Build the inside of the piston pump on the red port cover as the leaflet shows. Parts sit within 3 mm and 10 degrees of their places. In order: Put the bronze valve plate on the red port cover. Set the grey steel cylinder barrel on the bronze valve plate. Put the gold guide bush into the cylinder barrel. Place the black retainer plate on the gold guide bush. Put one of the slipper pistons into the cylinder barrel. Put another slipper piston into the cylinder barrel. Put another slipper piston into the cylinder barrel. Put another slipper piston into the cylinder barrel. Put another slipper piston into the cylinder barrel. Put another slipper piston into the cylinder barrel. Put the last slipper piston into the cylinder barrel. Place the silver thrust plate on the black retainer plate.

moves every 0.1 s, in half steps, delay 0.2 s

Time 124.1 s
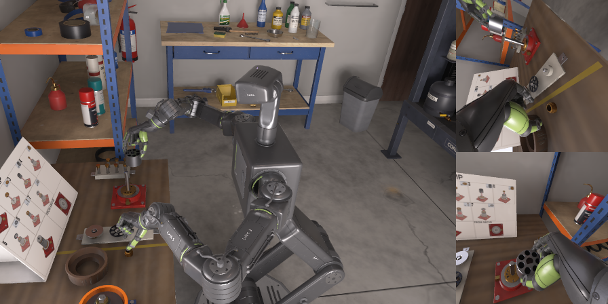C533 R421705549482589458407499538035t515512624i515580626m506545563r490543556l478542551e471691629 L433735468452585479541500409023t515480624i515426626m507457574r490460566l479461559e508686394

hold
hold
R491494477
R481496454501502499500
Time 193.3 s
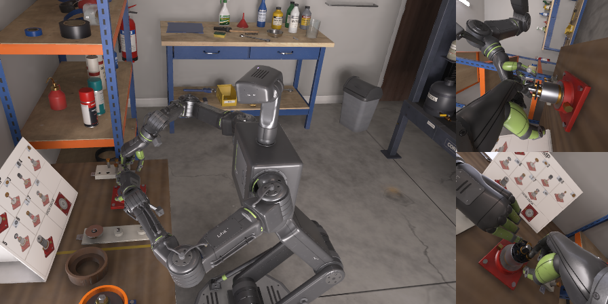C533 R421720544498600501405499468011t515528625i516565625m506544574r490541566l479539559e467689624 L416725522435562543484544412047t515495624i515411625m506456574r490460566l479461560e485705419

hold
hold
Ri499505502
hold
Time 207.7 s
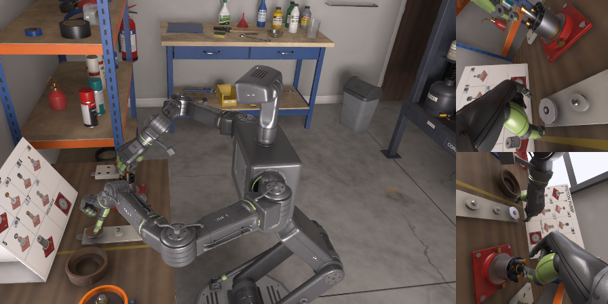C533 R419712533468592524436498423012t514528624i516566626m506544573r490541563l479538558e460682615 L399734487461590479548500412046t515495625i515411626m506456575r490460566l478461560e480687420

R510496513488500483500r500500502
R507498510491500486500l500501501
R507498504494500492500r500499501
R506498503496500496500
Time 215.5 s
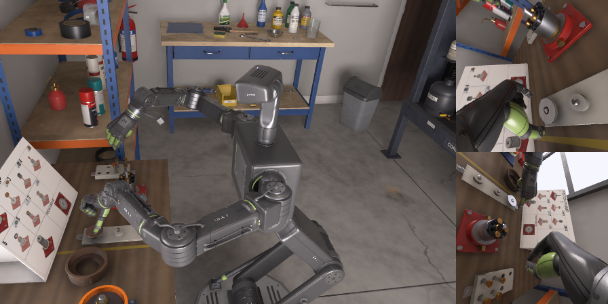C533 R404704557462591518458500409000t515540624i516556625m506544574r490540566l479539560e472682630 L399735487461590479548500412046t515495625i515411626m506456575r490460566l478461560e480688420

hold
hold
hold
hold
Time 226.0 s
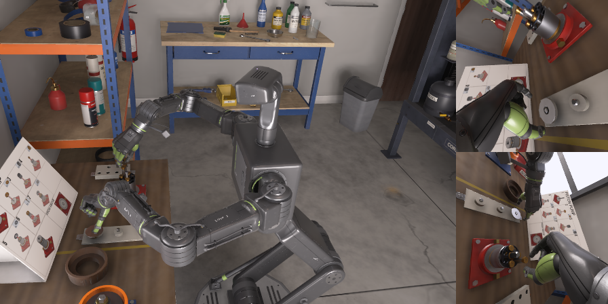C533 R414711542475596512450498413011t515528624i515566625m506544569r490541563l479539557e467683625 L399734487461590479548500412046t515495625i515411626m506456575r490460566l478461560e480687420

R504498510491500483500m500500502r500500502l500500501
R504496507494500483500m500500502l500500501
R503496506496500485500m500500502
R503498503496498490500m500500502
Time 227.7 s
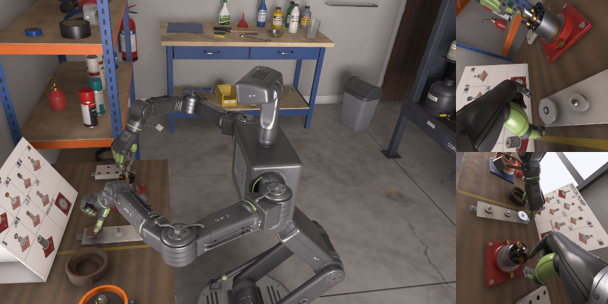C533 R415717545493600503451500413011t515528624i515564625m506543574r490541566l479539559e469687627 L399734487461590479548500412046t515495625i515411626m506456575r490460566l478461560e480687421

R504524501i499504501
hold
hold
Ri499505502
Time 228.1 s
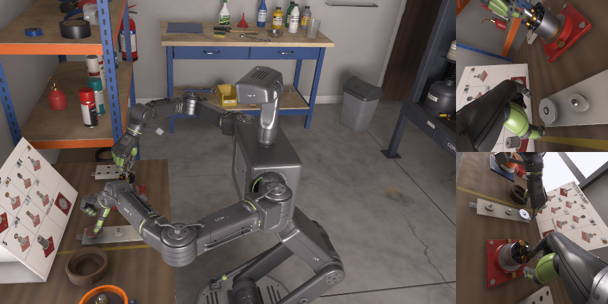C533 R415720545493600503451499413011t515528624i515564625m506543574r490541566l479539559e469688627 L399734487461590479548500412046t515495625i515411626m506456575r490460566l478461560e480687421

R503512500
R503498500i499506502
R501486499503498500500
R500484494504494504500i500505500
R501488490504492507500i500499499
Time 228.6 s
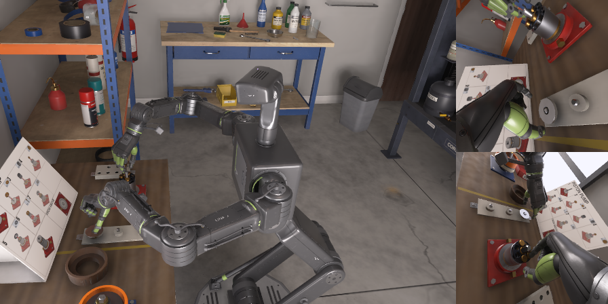C533 R415719545493600504451500413013t515528624i514569627m506543574r490541566l479539559e469687627 L399735487461590479548500412046t515495625i515411626m506456575r490460566l478461560e480688421

R501494490503492508500i500497499
R501496490503490508500i500497499
R501498490503490508500
R500498492503490508500e497496497
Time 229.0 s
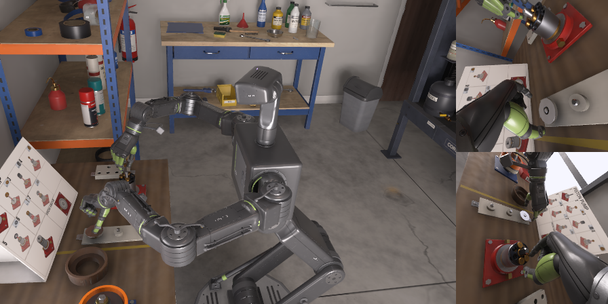C533 R415718543487599506457500410012t515528624i515567626m506543574r490541566l479539559e468687626 L399734487461590479548500412046t515495625i515411626m506456575r490460566l478461560e480687420

R500498492504490510500
R498498490503490508500
R500504492502494507500
R501510496501496504500
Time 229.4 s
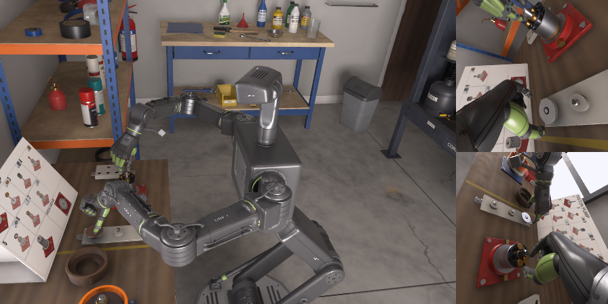C533 R414718541480598507464499407012t515528624i515566625m506543574r490541566l479539559e467687625 L399734487461590479548500412046t515495625i515411626m506456575r490460566l478461560e480687420

R501514499
R503514500
R503512500
R503510500
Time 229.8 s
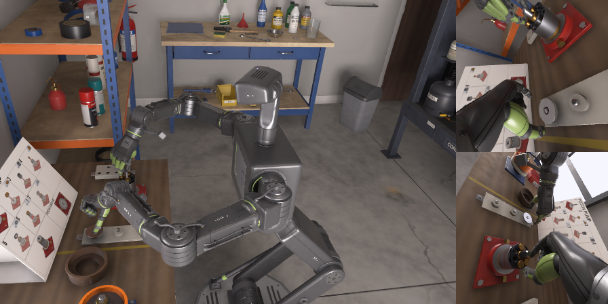C533 R413720541478597507466498406012t515528624i515566625m506543574r490541566l479539559e467688625 L399734487461590479548500412046t515495625i515411626m506456575r490460566l478461560e480687420

hold
hold
R501484504
R499464510503502500500t500499500i500502501
R486466537503502506500
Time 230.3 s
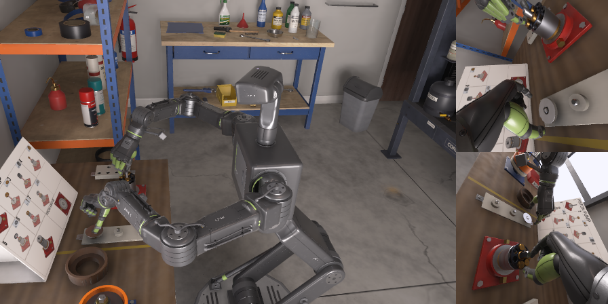C533 R413719541478597507466499406012t515528624i515566625m506543574r490541566l479539559e467687625 L399735487461590479548500412046t515495625i515411626m506456575r490460566l478461560e480687421

R474486567506504508500
R467504582506506511500
R466512587506506511500
R464520585506506511500e534500531
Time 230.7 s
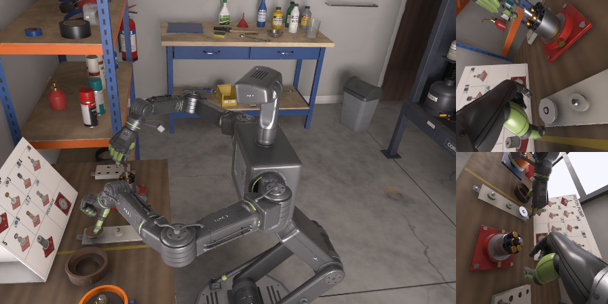C533 R408716554472596510463500407013t515527624i515568626m506543574r490541566l479539559e472687630 L399734487461590479548500412046t515495625i515411626m506456575r490460566l478461560e480687420

R464526583506504511500
R469530578506504511500
R473534568506504508500
R481530551504504507500
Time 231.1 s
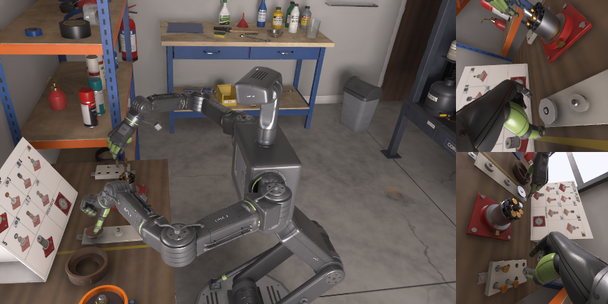C533 R399722572465592515460500408013t515527624i515568626m506543574r490541566l479539559e480688636 L399734487461590479548500412046t515495625i515411626m506456575r490460566l478461560e480688420

R486524534503504506500
R495512517503502503500
hold
hold
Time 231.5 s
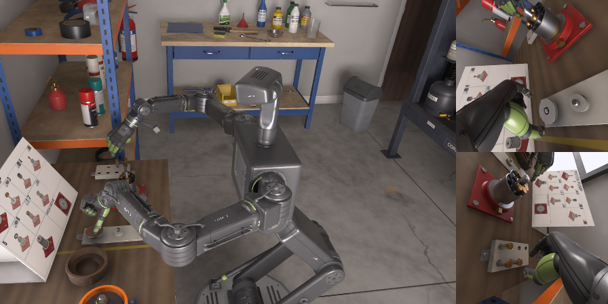C533 R395727581462591518458500409013t515527624i515568626m506543574r490541566l479539559e483689638 L399734487461590479548500412046t515495625i515411626m506456575r490460566l478461560e480688420

hold
hold
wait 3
R500516497
R500534497499500501500
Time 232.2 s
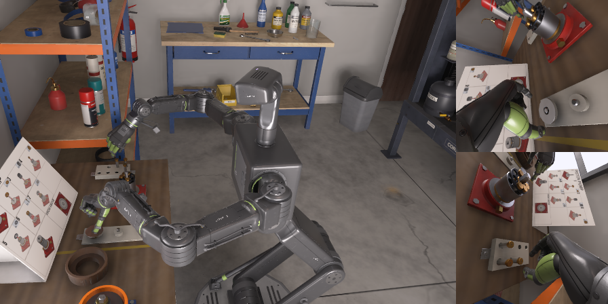C533 R395727581462591518458501409013t515527624i515568626m506543574r490541566l479539559e483689638 L399735487461590479548500412046t515495625i515411626m506456575r490460566l478461560e480688420

R500532497
R500518497
R503508497
R503504497
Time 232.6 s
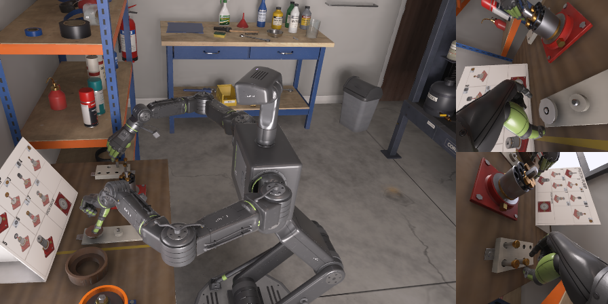C533 R394734581462591518458500409013t515527624i515568626m506543574r490541566l479539559e483691638 L399735487461590479548500412046t515495625i515411626m506456575r490460566l478461560e480688420

hold
hold
Rt500506500i500493500
hold
Ri501493500
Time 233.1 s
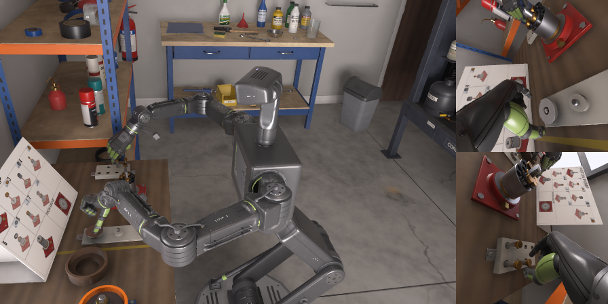C533 R394735581462591518458500409013t515527624i515567626m506543574r490541566l479539559e483692638 L399735487461590479548500412046t515495625i515411626m506456575r490460566l478461560e480688420

Rt500505500i501493500
Rt500501500i500497500
Rt501507498i501492497m500500499r500500499l500500499
Rt501513495i502486494m500500497r500500497l501500497
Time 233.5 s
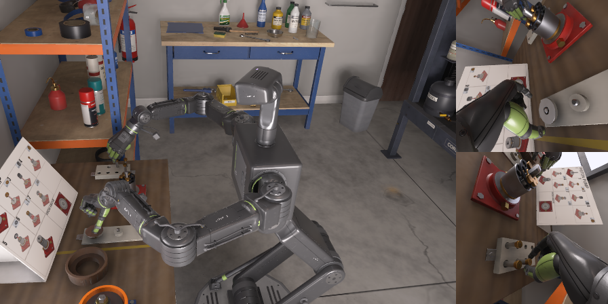C533 R394735581462591518458500409004t515532625i516560627m506543574r490541566l479539559e483692638 L399735487461590479548500412046t515495625i515411626m506456575r490460566l478461560e480688420

Rt502518494i503483493
Rt502518494m500500497r500500497
Rm500500497r500500497l501501497
Rm500500497
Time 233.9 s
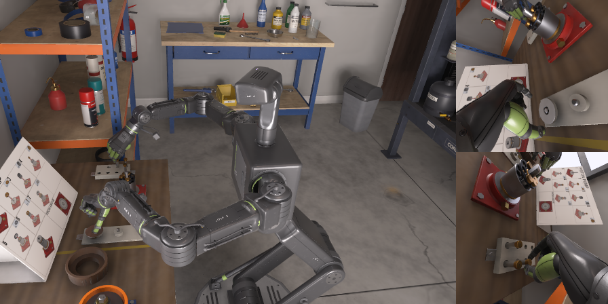C533 R394735581462591518458500409003t515533624i516558625m506543571r490541562l479539557e483692638 L399735487461590479548500412046t515495625i515411626m506456575r490460566l478461560e480688420

Rm500500497r500500497
Rm500500497r500501497l500500498
R503494500
R503482500m500500497r500501497l500500498
R503464497
R503444497t502518494m500500497r500501498l500501499
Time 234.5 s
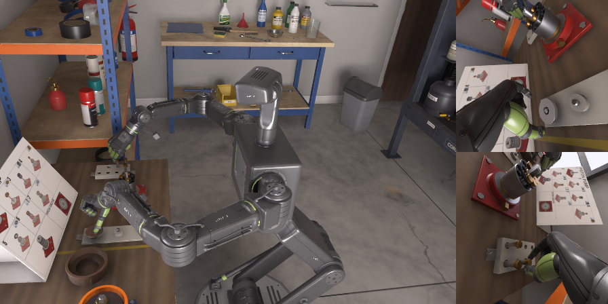C533 R394734581462591518458500409003t515533624i516558625m507544567r490541558l479540553e483691638 L399735487461590479548500412046t515495625i515411626m506456575r490460566l478461560e480688420

R503430497
R504416493500498500500
R508408489500496500500m500501499r499501499l500501499e486472492
R517406474500494500500e481472490
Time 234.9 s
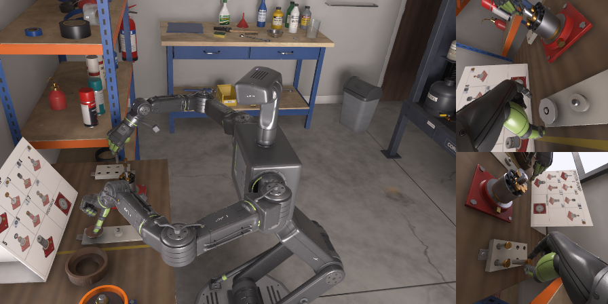C533 R395722580462591518458500409003t515533624i516558625m507544564r490542556l478541552e482688637 L399735487461590479548500412046t515495625i515411626m506456575r490460566l478461560e480688420

R528410457500490500500e481472485
R536424440500488500500
R541436432500488500500
R548456422500486500500
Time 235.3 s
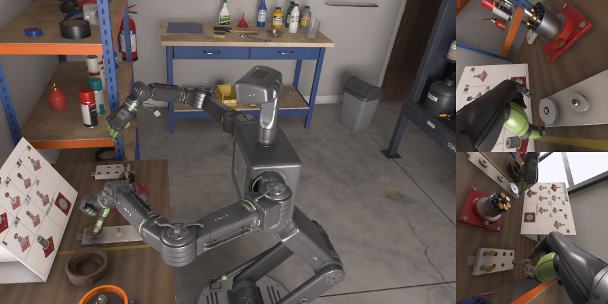C533 R399702574460591515464500407003t515533624i516558625m507545563r490543556l478542551e478682635 L399735487461590479548500412046t515495625i515411626m506456575r490460566l478461560e480688420

R553476414500486500500
R552494412500488500500
R552506412500488500500
R551518416500488500500e476498476
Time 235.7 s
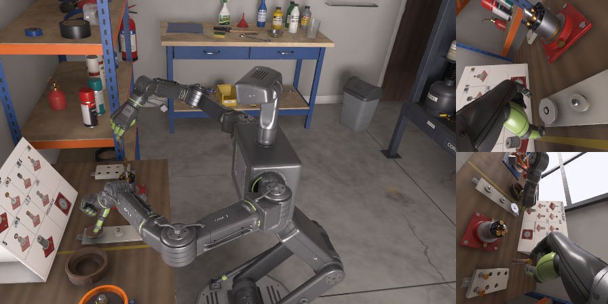C533 R409695556459590511473500404003t515533624i516558625m507545563r489543556l478542551e472680630 L399734487461590479548500412046t515495625i515411626m506456575r490460566l478461560e480687420

R547524423500490500500e477500478
R537524441500492500500e480500478
R525520460499494499500
R514510480
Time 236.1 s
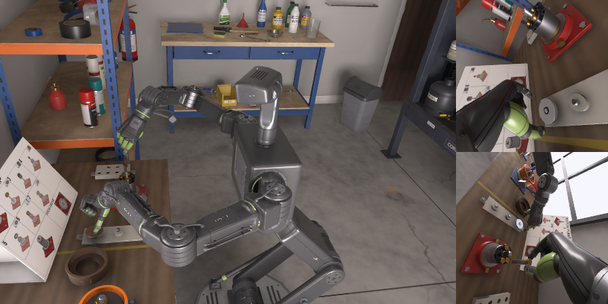C533 R420699539458590508481500402003t515533624i516558625m507545563r489543556l478542551e467679625 L399734487461590479548500412046t515495625i515411626m506456575r490460566l478461560e480687421

hold
hold
R503498500
hold
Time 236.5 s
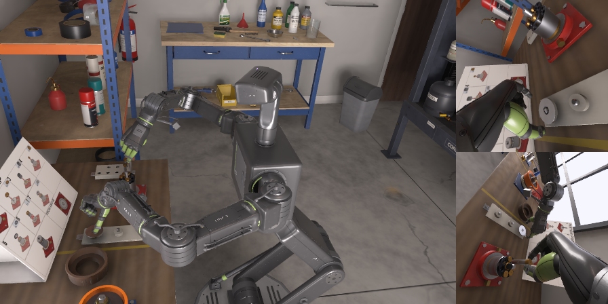C533 R422701535459591507483500401003t515533624i516558625m507545563r489543556l478542551e466680624 L399735487461590479548500412046t515495625i515411626m506456575r490460566l478461560e480687421

hold
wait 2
R503516500499500501500
R501532501497500503500
R501534501
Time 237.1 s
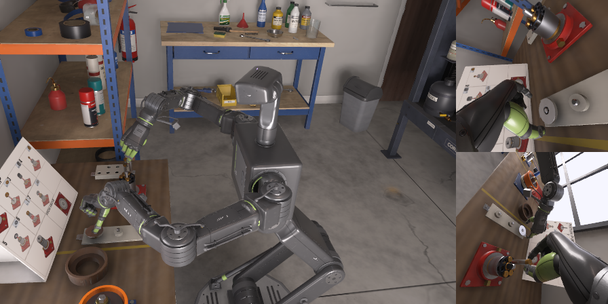C533 R422702535458591507483500401003t515533624i516558625m507545563r489543556l478542551e467681624 L399735487461590479548500412046t515495625i515411626m506456575r490460566l478461560e480687420

R503526500499500501500
R503522500
R503520500
R501518499
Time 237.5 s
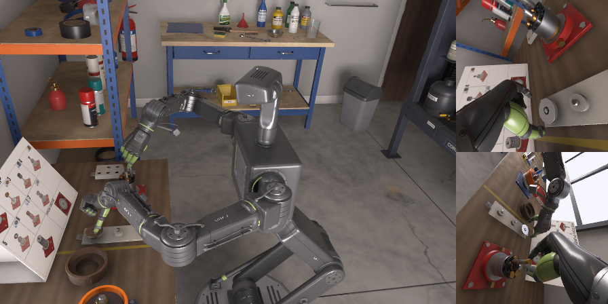C533 R422709535458590505483498401003t515533624i516558625m507545563r489543556l478542551e468684626 L399735487461590479548500412046t515495625i515411626m506456575r490460566l478461560e480687420

R503516497
R503516500
R503514500
R501508499
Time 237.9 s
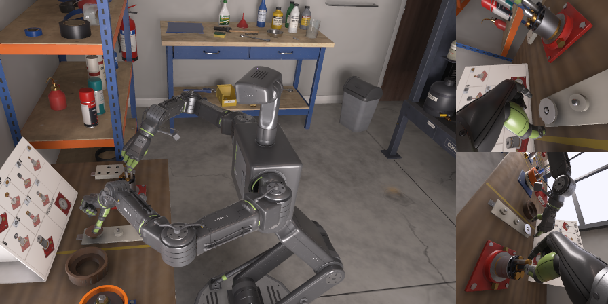C533 R422714535457590505483498401003t515533624i516558625m507545563r489543556l478542551e469686627 L399735487461590479548500412046t515495625i515411626m506456575r490460566l478461560e480687420

R503504497
hold
hold
hold
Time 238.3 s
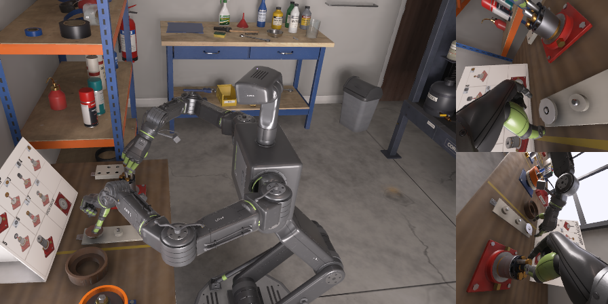C533 R422716535457590505483498401003t515533624i516558625m507545563r489543556l478542551e469687627 L399734487461590479548500412046t515495625i515411626m506456575r490460566l478461560e480687421

R503500500t502509498i501492498
Rt501500500i500499500
Rt500498500i500502500
Rt500496500i500503500
Rt500495500i499506500m500500502r500499502l500499501
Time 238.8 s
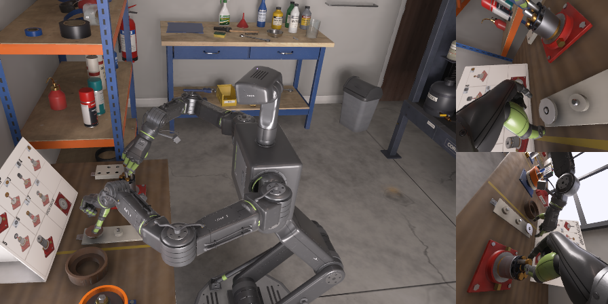C533 R422716535457590505483498401005t515532624i516560626m507545563r489543556l478542551e469687627 L399735487461590479548500412046t515495625i515411626m506456575r490460566l478461560e480687421

Rt500495500i499506499m500497504r501497503l501497503
Rt500498500i499504500m500499507r500498506l501498505
Ri500501500m500500504r500499504
R501488499m500500503r500500503
